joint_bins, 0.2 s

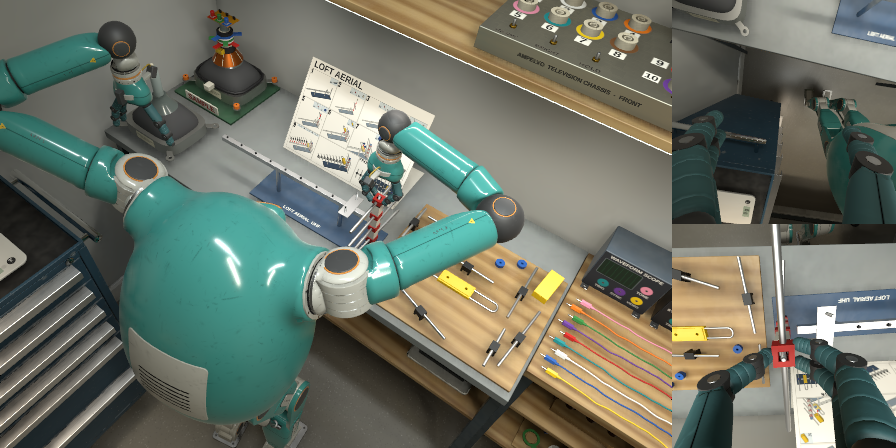R joints 95 66 -67 116 100 -91 -10, 411 -163 206, 0 2 -100, 14 99 2, 19, tips 0 -19 145, 12 17 147, -12 17 147. L joints 93 130 -51 135 -50 100 -55, 215 377 333, 0 0 -100, 0 -100 0, 126, tips 0 75 145, 12 -74 147, -12 -74 147. Torso joints 466. Base. Camera -432 -409 1186, 57 24 -78, 46 -89 6

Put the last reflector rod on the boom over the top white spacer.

125 127 127 128 125 130 128 6 128 138 122 128 120 124 128 120 124 128 128 128 128 128 128 128 255 128 128 128 128 128 128 128 128 128 128 128 128 128
